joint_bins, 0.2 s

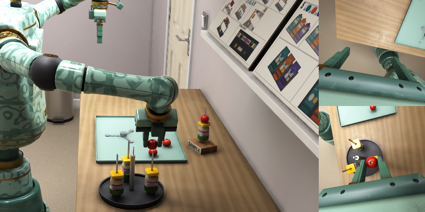R joints 108 67 -111 65 -86 103 -130, 489 -468 180, -1 46 -89, 100 2 1, 30. L joints 108 75 -75 124 163 -142 107, 348 342 302, 0 0 -100, 0 -100 0, 110. Torso joints 357. Base. Camera 312 -1795 771, 13 93 -34, 99 -12 5

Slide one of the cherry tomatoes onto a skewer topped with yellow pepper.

127 127 128 126 129 127 127 47 128 128 128 128 128 128 128 255 128 128 128 128
